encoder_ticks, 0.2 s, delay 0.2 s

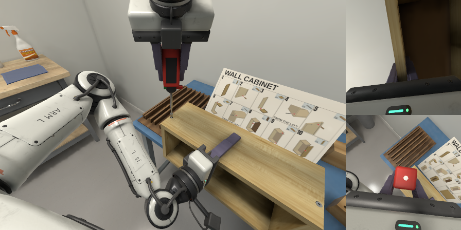R joints 125 -6 -90 74 -78 84 -118, 464 141 339, 41 15 -90, 34 -94 0, 42. L joints 86 15 -127 131 -30 -93 25, 432 -60 182, 85 -53 0, 0 0 -100, 16. Torso joints 395. Base. Camera 148 27 503, 70 24 -67, 33 -94 0
3472,1980,1028,2885,1163,3001,701,42,3023,2219,599,3542,1712,995,2330,16,395,0,0,2048

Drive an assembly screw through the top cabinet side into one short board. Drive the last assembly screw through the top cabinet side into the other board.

3464,1974,1016,2887,1159,2998,717,32,3022,2217,603,3543,1717,990,2326,0,395,0,0,2048
